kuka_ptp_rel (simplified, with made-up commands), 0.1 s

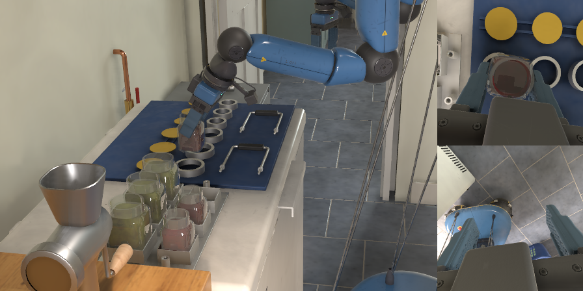R joints 18 15 88 0 -103 -18, 506 -351 85, 0 0 -100, 0 -100 0, 94. L joints 46 -10 118 13 -81 -25, 387 459 118, 47 16 -87, 33 -94 1, 56. Torso joints 799. Base. Camera -558 1522 677, 58 -71 -40, -79 -62 -5

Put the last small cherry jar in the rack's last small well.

L: PTP_REL {A1 4.79, A2 0.20, A3 -0.20, A4 1.84, A5 -1.22, A6 -3.81}
L: GRIP(43.7)
